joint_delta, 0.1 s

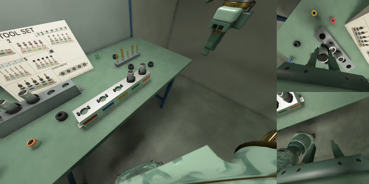R joints 158 70 -120 107 163 -134 64, 433 -387 251, 0 0 -100, 36 -93 0, 49. L joints 138 68 -111 94 -121 124 -136, 499 429 189, 0 1 -100, 88 -47 0, 31. Torso joints 214. Base. Camera 194 -24 421, 59 -20 -78, -32 -95 0

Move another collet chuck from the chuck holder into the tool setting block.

R499501500501499500500500 L498474527576532497607469 B500500500
